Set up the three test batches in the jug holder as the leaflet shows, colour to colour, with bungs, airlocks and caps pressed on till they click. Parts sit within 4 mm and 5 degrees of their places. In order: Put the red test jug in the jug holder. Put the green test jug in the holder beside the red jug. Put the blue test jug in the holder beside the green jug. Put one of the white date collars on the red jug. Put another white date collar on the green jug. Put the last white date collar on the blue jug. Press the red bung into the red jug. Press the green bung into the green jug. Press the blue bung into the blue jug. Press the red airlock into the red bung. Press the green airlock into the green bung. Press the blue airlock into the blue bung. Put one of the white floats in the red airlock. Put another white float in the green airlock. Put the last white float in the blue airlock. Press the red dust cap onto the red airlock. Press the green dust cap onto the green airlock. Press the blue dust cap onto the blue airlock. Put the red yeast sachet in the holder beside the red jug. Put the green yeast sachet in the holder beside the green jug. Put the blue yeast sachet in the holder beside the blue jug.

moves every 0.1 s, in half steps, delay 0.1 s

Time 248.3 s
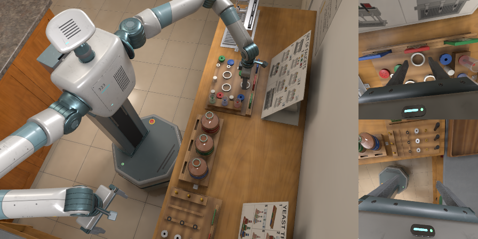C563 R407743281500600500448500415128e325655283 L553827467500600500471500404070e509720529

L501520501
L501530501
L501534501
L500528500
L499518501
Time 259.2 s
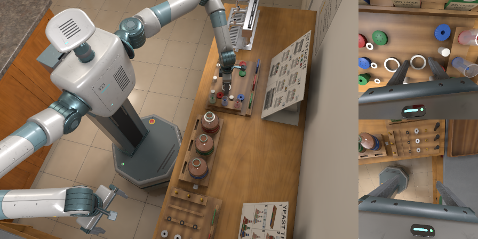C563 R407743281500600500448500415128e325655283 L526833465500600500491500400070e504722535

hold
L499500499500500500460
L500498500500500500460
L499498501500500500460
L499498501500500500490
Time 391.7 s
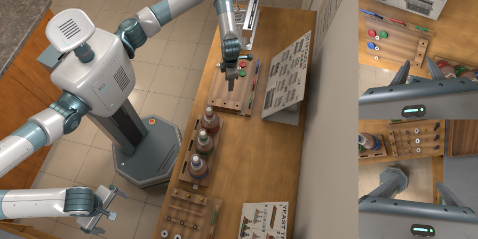C563 R407743281500600500448500415128e325655283 L528787442500600499514499401058e512702524

L552562633500482500500e445534578
L552562633500482500500
L552562630501484499500
L550564631501484499500
L552564630501484499500
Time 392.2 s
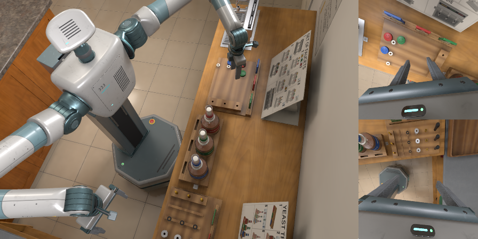C563 R407743281500600500448500415128e325655283 L538800467499600499526500403058e500709540

L550566631501484499500
L549570627501486499500
L547572623501486499500
L542574609501488499500e492510509
L534572590501490499500e501508499
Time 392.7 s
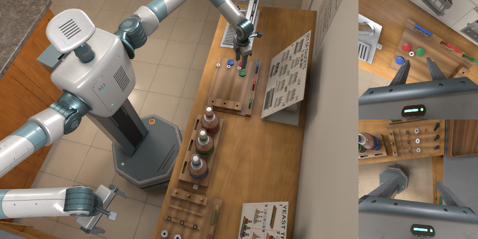C563 R407743281500600500448500415128e325655283 L549813493499600500535500406058e493714548

L524564563
L514550540500496497500
L507534521
hold
hold
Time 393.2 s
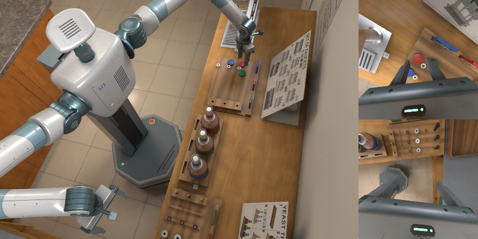C563 R407743281500600500448500415128e325655283 L554826505500600500540500408058e493716548

hold
hold
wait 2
L497498497
L497498494
hold
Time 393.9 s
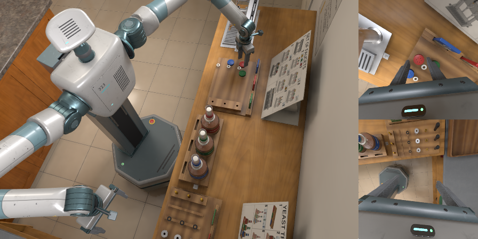C563 R407743281500600500448500415128e325655283 L554827506500600500540500408058e493716548

hold
hold
hold
L497508500
L499518499
L500530500
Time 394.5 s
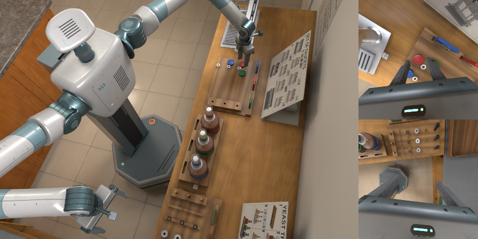C563 R407743281500600500448500415128e325655283 L554827505500600500540500408058e494716547

L500532500
L499528501
L497518500
hold
L499502499
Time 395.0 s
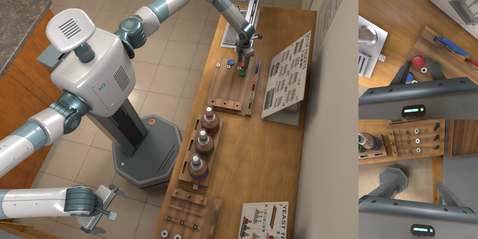C563 R407743281500600500448500415128e325655283 L554833505500600500540500408058e496717545

hold
L497500500500500500460
L497498500500500500460
L497498500500500500460
L497498500500500500490
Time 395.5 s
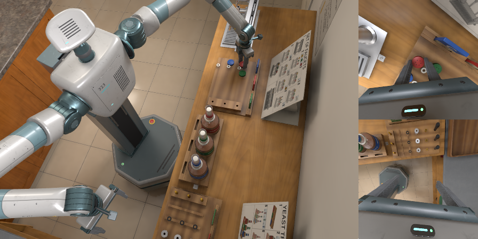C563 R407743281500600500448500415128e325655283 L554834505500600500540500408040e496718545

L500496500500500500490
L500484500500500500490
L499470499
L491452489500502500500
L483438475500504500500
L470428451500508500500
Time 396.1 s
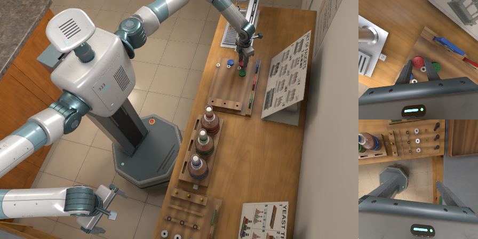C563 R407743281500600500448500415128e325655283 L554830504500600500540500408040e495717546

L459424425500512500500
L450424406500516500500
L443426396501520501500e514482489
L440426390501522501500e523482480
L437426387500522500500e530480473
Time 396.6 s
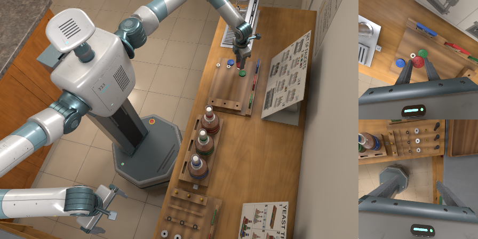C563 R407743281500600500448500415128e325655283 L546816490501600500532500405040e493714548

L437426387499522501500e532480464
L437426387499524501500e537478460
L439424389499524501500e542476452
L439424391500526500500e545470446
L439422391501526501500e551468435
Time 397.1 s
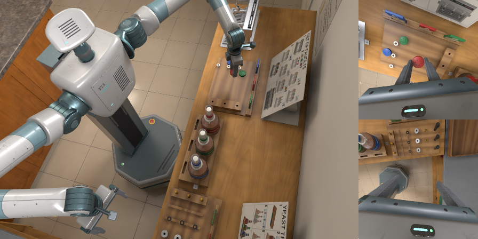C563 R407743281500600500448500415128e325655283 L535802468501600500517500401040e499710542

L439422391501526501500e552462430
L439422391500526503500e552458422
L439422391499526501500
L437426390499526501500
L437428390500524500500
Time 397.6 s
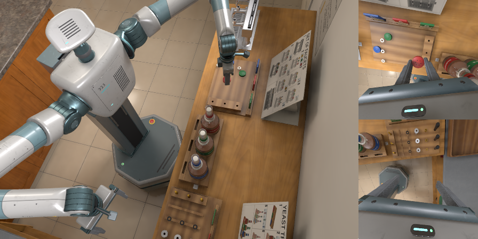C563 R407744281500600500448500415128e325655283 L523787446500600500499500400040e509703528

L436432386500524500500
L434436384500522500500e545448381
L434442382499522501500e539448372
L434446382499520501500e533450370
L437456387499518501500e526458371
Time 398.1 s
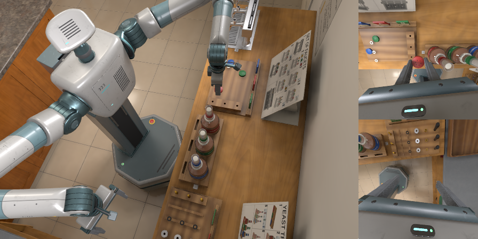C563 R407743281500600500448500415128e325655283 L511774423501600500483501401040e518693506

L440468396499516501500e519466375
L450484414499512501500
L463500435499508501500
L476514462
L487522482
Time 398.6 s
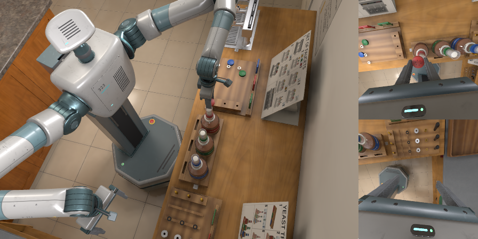C563 R407744281500600500448500415128e325655283 L501768403500600501473501404040e523687484

L494520494499502499500
L499516501
hold
hold
hold
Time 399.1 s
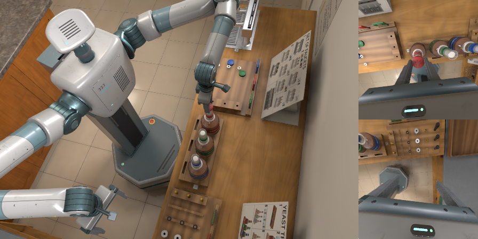C563 R407744281500600500448500415128e325655283 L499772400500600500472500404040e523688480

L499500501
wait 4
L500500506
L499500507
hold
hold
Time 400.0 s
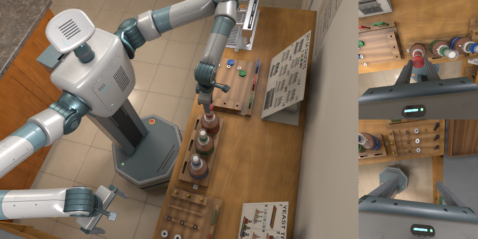C563 R407744281500600500448500415128e325655283 L499772401500600500472500404040e523689480

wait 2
L500502503
L500508503
L500512503
L499514501
hold
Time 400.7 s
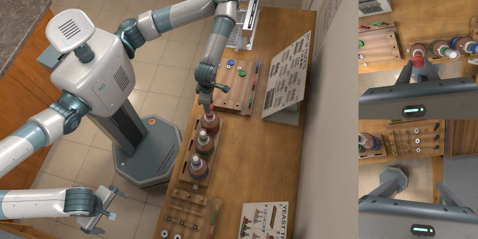C563 R407744281500600500448500415128e325655283 L499773401500600500472500404040e524690481

hold
hold
hold
L500506503
L500512503
L500516503
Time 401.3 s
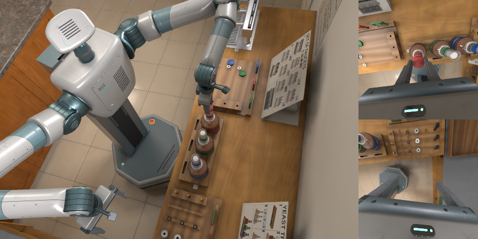C563 R407744281500600500448500415128e325655283 L499775401500600500472500404040e524690480

L499516501
L497518503
L499516501
hold
hold
L499504501
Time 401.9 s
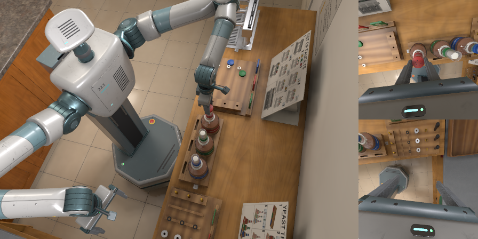C563 R407744281500600500448500415128e325655283 L499776401501600500472500404040e524691480

L497496503
L497494503
hold
hold
hold
L499494501500500500512
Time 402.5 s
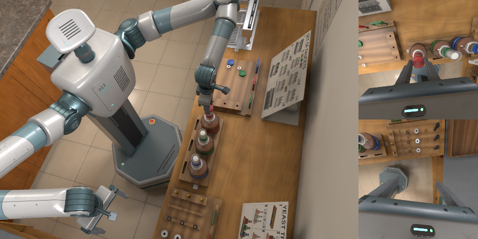C563 R407744281500600500448500415128e325655283 L499776401500600500472500404040e524691480

hold
hold
hold
L500492503
L499476504e497486503
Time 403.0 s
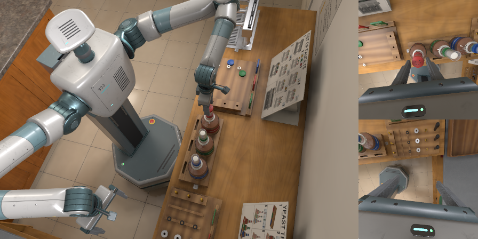C563 R407744281500600500448500415128e325655283 L499775401500600500472500404052e524691480

L504464513500496500505e494478517
L516456530500490500500e492478540
L531464556500480500500e488486569
L549480585500470500500e484502599
L560500604499462501500e478518619
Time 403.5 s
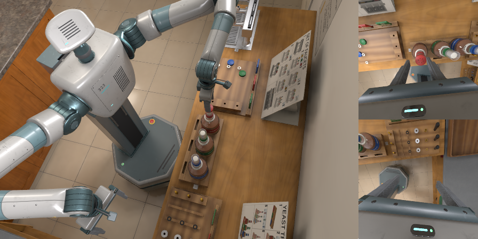C563 R407744281500600500448500415128e325655283 L501769404500600500476500403057e523688485

L564518614500458500500e474528626
L566530613500454500500e471536618
L561542606500452500500e470540605
L557550599500450500500e469542591
L551556593501450499500
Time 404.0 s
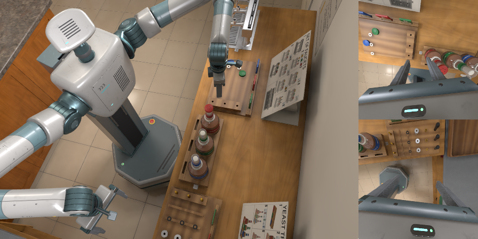C563 R407743281500600500448500415128e325655283 L514772425500600499504499400057e517693509

L549558587501450499500
L547560583501452499500
L546562579500452500500
L544566578500452500500
L543566576501452499500
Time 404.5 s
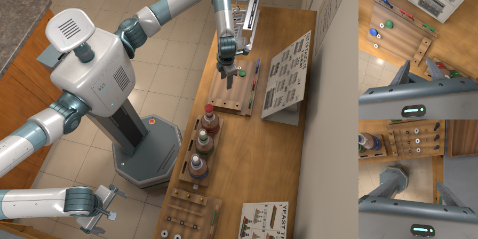C563 R407743281500600500448500415128e325655283 L524784442500600500537500407057e511701524

L543566576501450499500
L544566578501450499500e473524541
L544566580500450500500e473522538
L547564580499452499500
L547564583499452499500
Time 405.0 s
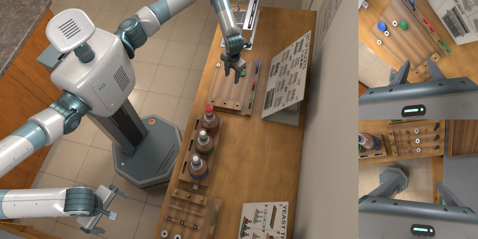C563 R407744281500600500448500415128e325655283 L533798457499600500566500425057e505707534

L549564587501452499500
L553566592501450499500
L556568594501452499500
L556572597501454499500
L551572590500458497500
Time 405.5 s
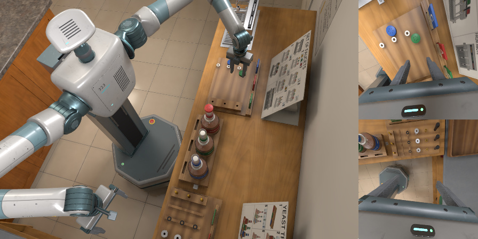C563 R407743281500600500448500415128e325655283 L543811474499600500587501451057e500712540

L543570576500466497500e499514501
L530560555500474497500
L517548534501482499500
L509532517
hold
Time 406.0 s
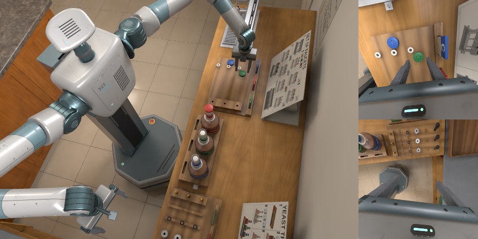C563 R407743281500600500448500415128e325655283 L551824488500600500596500472057e500715541

L500506503
hold
hold
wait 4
L497498497
hold
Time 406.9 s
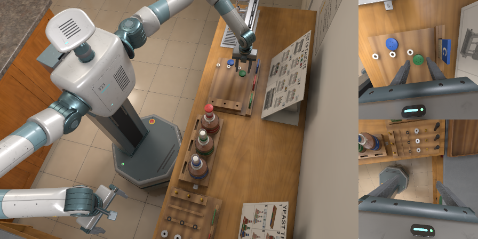C563 R407743281500600500448500415128e325655283 L552827489500600500597500474057e500716541

hold
hold
hold
L499508501
L499518501
L499530501
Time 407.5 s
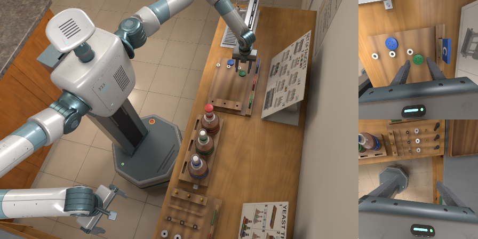C563 R407743281500600500448500415128e325655283 L552828488500600500597500474057e500716540

L499532501
L499528501
L499520501
L497510500
hold
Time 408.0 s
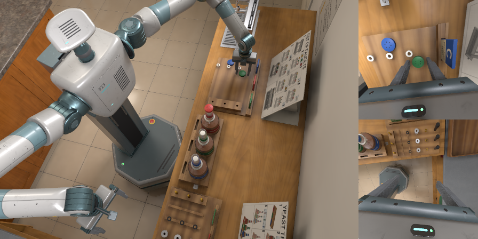C563 R407743281500600500448500415128e325655283 L552833488500600500597500474057e502718538

hold
L497498500500498500460
L499498501500498500460
L499498501500500500460
L499498501499500499490
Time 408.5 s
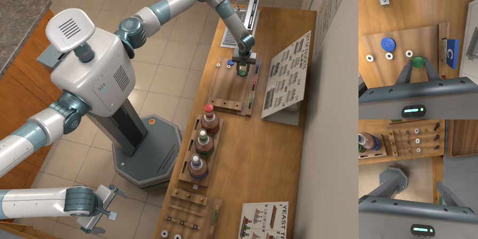C563 R407743281500600500448500415128e325655283 L552834488500600500597500475041e502718538

L497496500499500499490
L497484500500500500490
L499468499
L494450492500506500500
L489436480500510500500
L477424458500518500500
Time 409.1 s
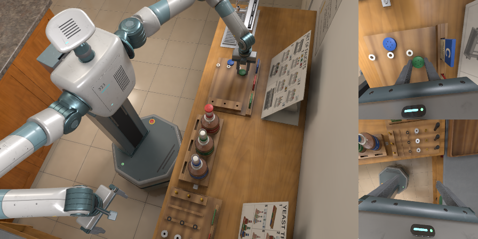C563 R407743281500600500448500415128e325655283 L551830488500600500597500474041e501717540

L464416434500524500500e506474497
L454414415500530500500
L447414403500536500500
L443416399501538501500
L443418396501542501500
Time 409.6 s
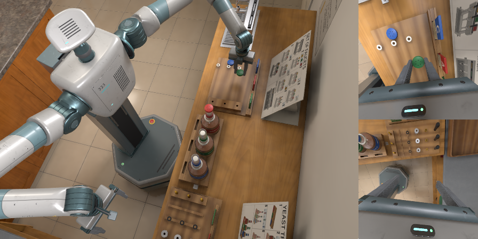C563 R407743281500600500448500415128e325655283 L545815475501600500591499458041e501713540

L443420396500544503500
L441420394499546501500e539468443
L441420394499546501500e541462439
L441418394500548500500
L444420397500548500500
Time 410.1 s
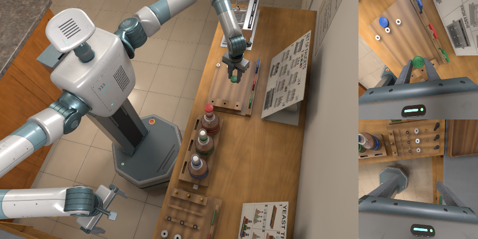C563 R407743281500600500448500415128e325654283 L534799454500600500575500433041e507707531

L443420399500548500500
L444422400499548501500
L444424400500550503500e538454411
L444424397499550501500e535450405
L443428396500550500500e533450398
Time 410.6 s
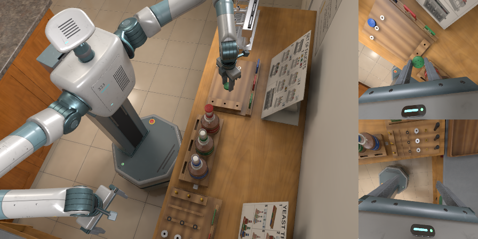C563 R407744281500600500448500415128e325654283 L524783434500600500549500413041e515699517

L440430393500548500500e530452390
L439436389500548500500e528452384
L436444386500548500500e523456377
L436452383499546501500e518460371
L433462380499544501500
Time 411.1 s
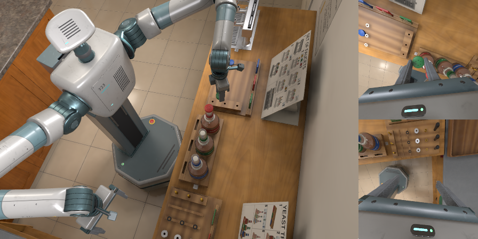C563 R407743281500600500448500415128e325655283 L513770412500600500517500401041e521689495

L433468377499542501500
L431480376500542500500
L433490377500540500500e498490357
L434500384499534501500e492496366
L440510396497528500500
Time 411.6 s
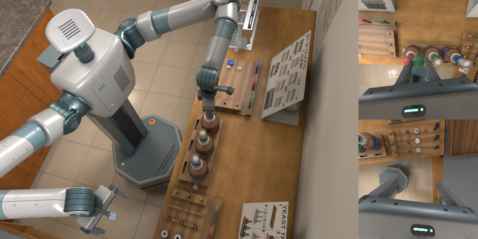C563 R407744281500600500448500415128e325655283 L500765387500600501488501401041e523684468

L453520417497522500500
L464526439497518500500
L479528465
L490528485
L496524496
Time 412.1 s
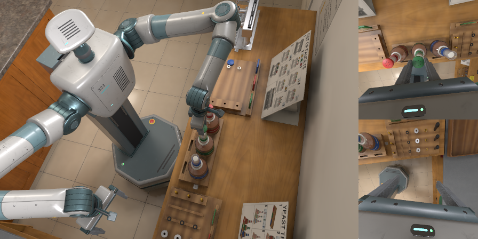C563 R407744281500600500448500415128e325655283 L491768371500600500472500404041e521686449

L499518501
hold
hold
hold
hold
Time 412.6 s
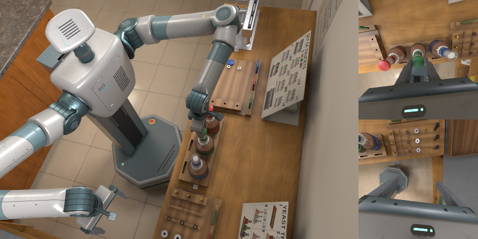C563 R407744281500600500448500415128e325655283 L491772370500600500472500404041e521688448

hold
hold
L499498504
L500498506
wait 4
L500504503
L500508503
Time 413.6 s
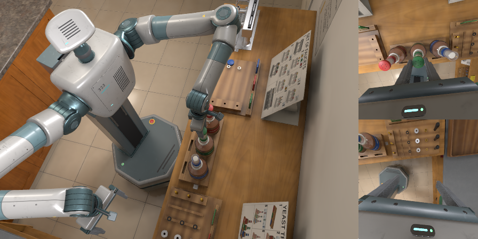C563 R407744281500600500448500415128e325655283 L491772370500600500472500404041e522688448

L500512503
L499512504
L499510504
hold
hold
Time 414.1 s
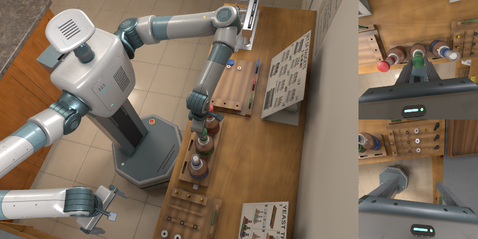C563 R407744281500600500448500415128e325655283 L491774370500600500472500404041e522690448

hold
hold
L499504501
L499510501
L499516501
L500518503
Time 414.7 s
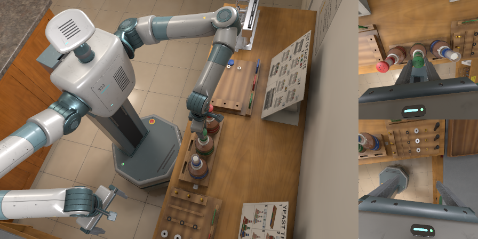C563 R407744281500600500448500415128e325655283 L491775370500600500472500404041e522690448

hold
hold
hold
L500504503
L499496504
L499494504
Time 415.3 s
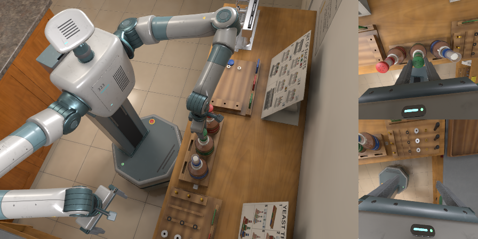C563 R407744281500600500448500415128e325655283 L491776370500600500472500404041e522691447

hold
hold
hold
L499494501500500500512
Le497492494
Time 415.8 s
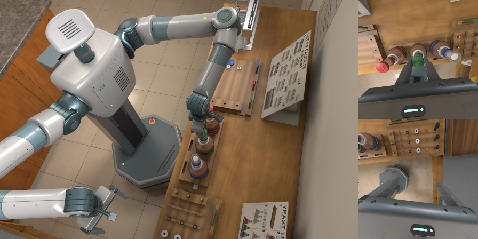C563 R407744281500600500448500415128e325655283 L491776370500600500472500404041e522691448

hold
L500498503
L500490503
L501476504
L503458511500498500505
